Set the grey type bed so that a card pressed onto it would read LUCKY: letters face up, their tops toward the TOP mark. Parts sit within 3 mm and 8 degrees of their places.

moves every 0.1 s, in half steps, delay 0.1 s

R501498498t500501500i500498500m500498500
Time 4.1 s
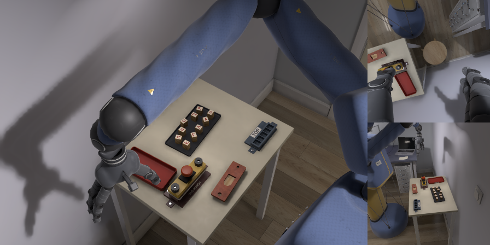C550 R452745397501600500415501448152t500408677i515590678m485590678e537637463

Rt500494497
Rt500510504i500481506m500481506
Rt500524508i500481505m500481505
Rt500524508i500481505m500481505
Rt500524506i500481503m500481503
Rt500521504i500481502m500481502
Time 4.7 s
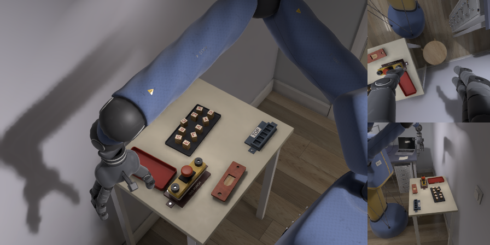C550 R452745397501600500415501448118t500429684i515569684m485569684e537637463

Rt500518503i500481502m500481502
Rt500513501i500481501m500481501
Rt500508499i500481499m500481499
Rt500506499i500483499m500481499
Rt500508498i500488498m500481497
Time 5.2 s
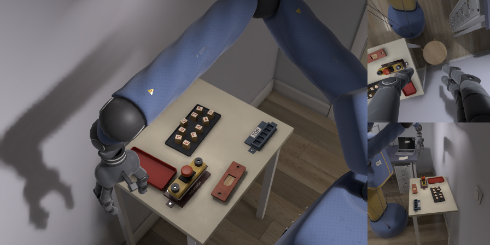C550 R452745397501600500415501448066t500451686i515540685m485540685e537637463

Rt500510498i500491498m500481497
Rt500510498i500493498m500482496
Rt500510497i500494498m500482495
Rt500509497i500495498m500482494
R503496497t500509496i500496497m500484493
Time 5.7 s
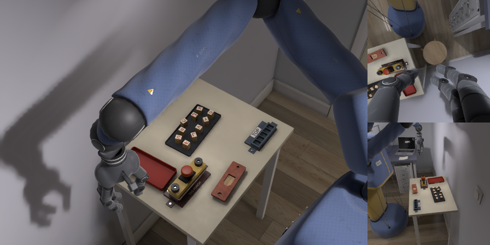C550 R452745397501600500415501448032t500465683i515527683m485513680e537637463

Rt500508496i500496497m500488494
Rt500508495i500496497m500492495
Ri500497498m500494495
Rt500503498m500495495
Rm500496495
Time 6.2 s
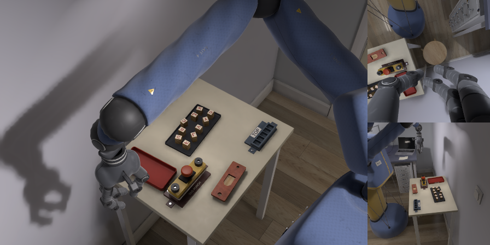C550 R452744396501600500415501448009t500477677i515521678m485496671e537637463

R505500504500496500500m500496495e508492501
R510506514500488500500m500496495e519478500
R519514536500472500500m500496495e533472509
R529522556500456500500m500497495e541480529
R542534582500440500500m500497495e547504560
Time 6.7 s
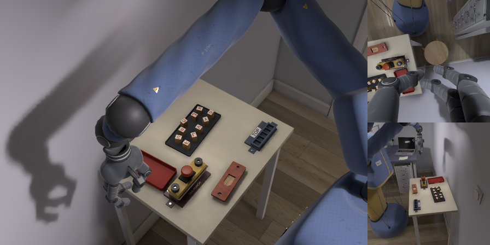C550 R455747402501600500423501436005t500478677i515521678m485491664e541633463

R550544602500428500500m500497495e555514576
R554550609499420502500m500497495e562510572
R556552610500416500500m500497494e565502562
R554550607502418501500m500497494e562502553
R553550605502420501500e560502548
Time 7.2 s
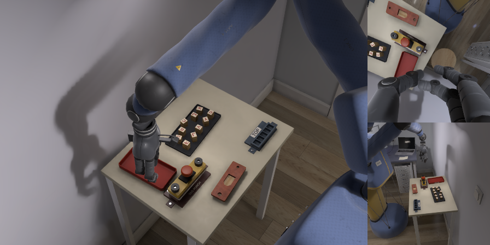C550 R468760430500600500484500401004t500477677i515521678m485487657e557634480

R550550606502420501500e557502545
R550552606502418501500e554504540
R550552608502418501500e553506537
R551550604502420501500e550508534
R549550603502420501500e544508532
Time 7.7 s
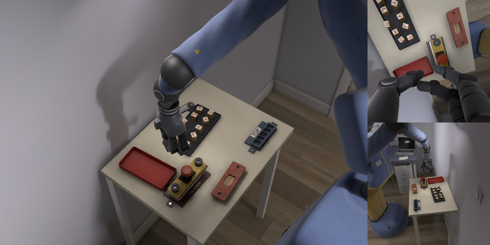C550 R483775459500600500556500417003t500477677i515521678m485486654e573634492

R550552602502422501500e538512530
R547554598502426501500e535514527
R542550588502432501500e533534539
R536546576502442501500e539560558
R529540556502456501500e533560553
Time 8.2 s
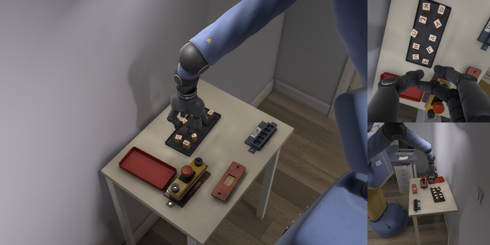C550 R495789486500600499596500471003t500477677i515521678m485486654e584638500

R521532537503470499500e521548539
R510522520503482499500e508538526
R504516508502492501500e507534522
R500508500502496501500e504524514
hold
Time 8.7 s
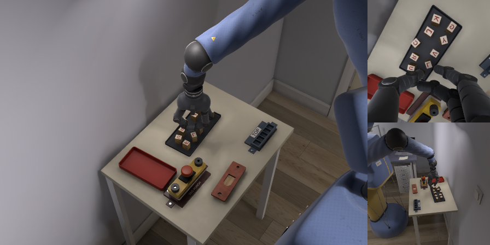C550 R499797494500600499600500491003t500477677i515521678m485486654e590650510

hold
R499498497
hold
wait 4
R498498495
hold
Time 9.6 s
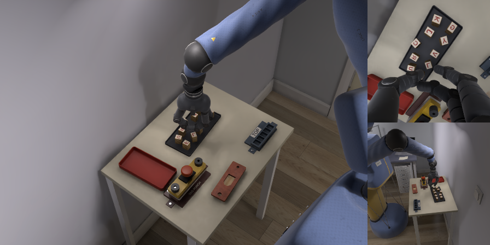C550 R499797494500600500600500491003t500477677i515521678m485486654e590651511

R499498497
hold
hold
R501512498
R500526500m500499500
R499532502
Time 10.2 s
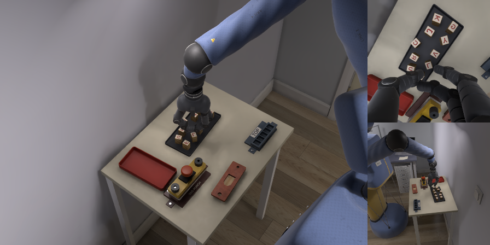C550 R499799494500600500600500491003t500477677i515521678m485486654e590652511

R499530502
R501530498
R499526497
R499518497
R499512497
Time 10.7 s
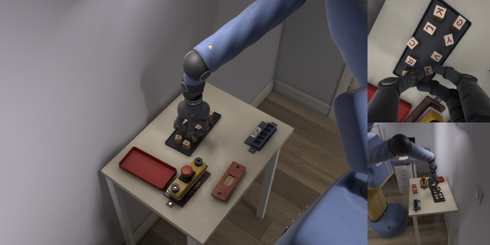C550 R499807494500600500600500491003t500477677i515521678m485486654e587658513

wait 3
R501498498t500504500i500497500
hold
Rt500504500
Ri500497500
hold
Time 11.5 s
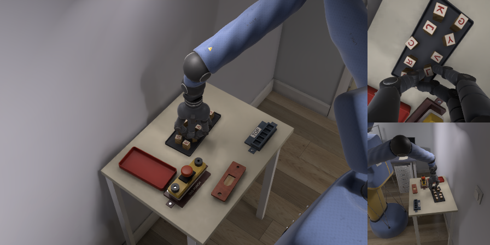C550 R499809494500600500600500491000t500479677i515518678m485486655e587659514

Ri500497500
Ri500497500
Ri500497500
hold
Ri500497500
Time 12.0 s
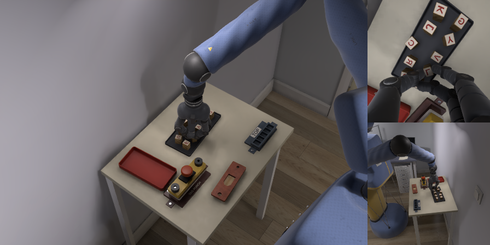C550 R499808494500600500600500491000t500479677i515515679m485486655e587659514

Ri500497500
Ri500496499
R499496497i500495498
R499486497i500495498
R499474497t500506498i500495498e503482492
R501460498500502500500t500508497i500495498
R503452497500504500500
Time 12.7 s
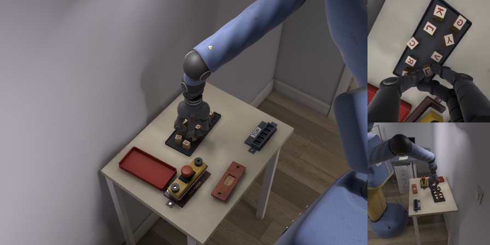C550 R499806494500600500600500491000t500479678i515514679m485486655e588657513

R513458498500514500500
R527466503501528498500
R544474509501546498500
R560480510500564500500e567504521
R576488511500580500500e580512525
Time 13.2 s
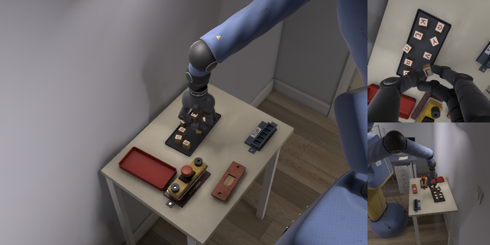C550 R504796495500600500596500470000t500480677i515514679m485486655e596652513

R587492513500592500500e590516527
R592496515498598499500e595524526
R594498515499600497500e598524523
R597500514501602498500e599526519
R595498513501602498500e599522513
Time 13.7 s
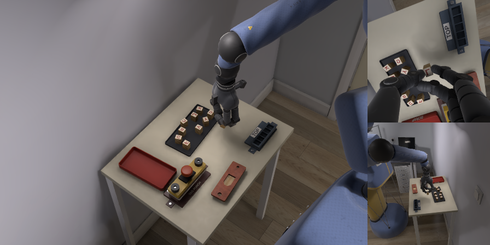C550 R528795500500600500542500409000t500480677i515514679m485486655e621656520

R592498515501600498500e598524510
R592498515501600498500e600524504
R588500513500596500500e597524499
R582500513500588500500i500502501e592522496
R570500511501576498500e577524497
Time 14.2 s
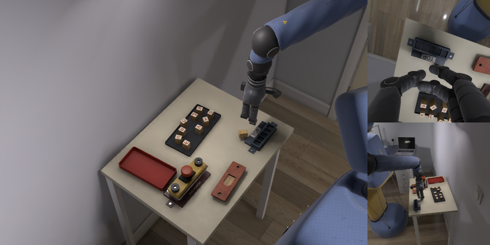C550 R553795504500600501452501412000t500482676i515509677m485487655e649661521

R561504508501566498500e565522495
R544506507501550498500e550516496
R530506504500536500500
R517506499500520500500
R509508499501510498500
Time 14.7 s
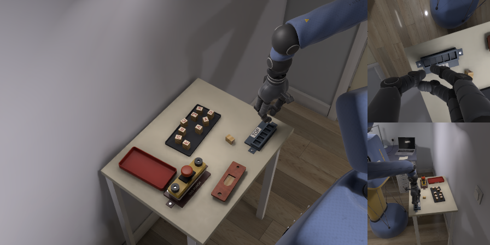C550 R568797507500600501413501451000t500482676i515512678m485487655e665666520

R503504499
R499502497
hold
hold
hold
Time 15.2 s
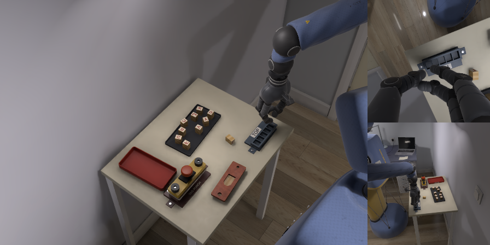C550 R569798507501600501411501455000t500482676i515512678m485487655e666667520

R495498496501500503500
R488498492504502506500
R475496485509502510500
R462496481514502513500
R451498475521504518500e483500507
R444500472524506523500e472502507
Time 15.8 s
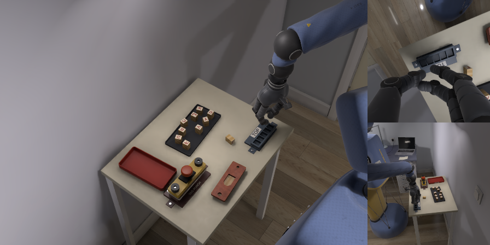C550 R564798505494600507410498456000t500482676i515512678m485487655e664668521

R439500469523506525500
R441504469523504525500
R440508471523504525500
R442510472523506525500e425516517
R444512472524504523500e412518516
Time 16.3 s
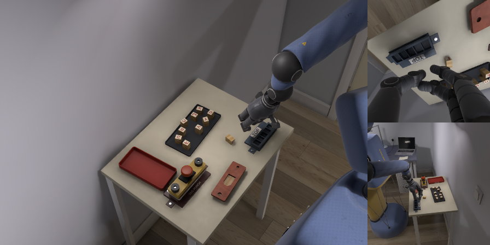C550 R546800498473591531410487459000t500482676i515512678m485487655e645669525

R450512474520504522500e413520513
R459510478517502518500
R469508481512502515500
R479506487508502509500
R490502492505500504500
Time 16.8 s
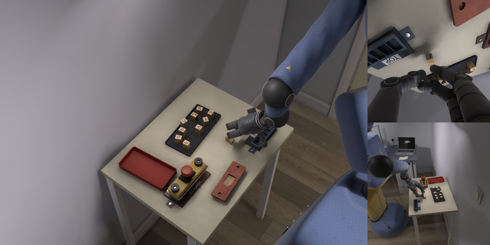C550 R535803493461581544411479459000t500482676i515512678m485487655e626672526

hold
R499498497
hold
R499498497
hold
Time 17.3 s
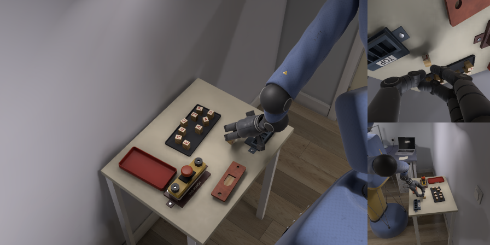C550 R534803493459579546412478459000t500482676i515512678m485487655e622672526

hold
Rt500496500i500503500
hold
Rt500496500
Rt500497500i500503499
hold
Rt500499500i500503500
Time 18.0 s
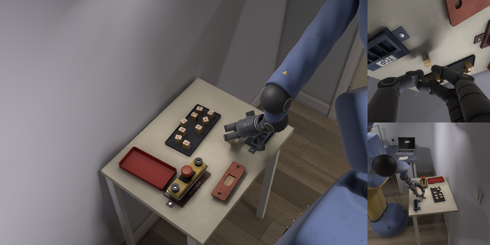C550 R534803493459579546412478459001t500476677i515515677m485485654e622672526

Ri500504501
Ri500504501
Ri500504500
Ri500504500
hold
hold
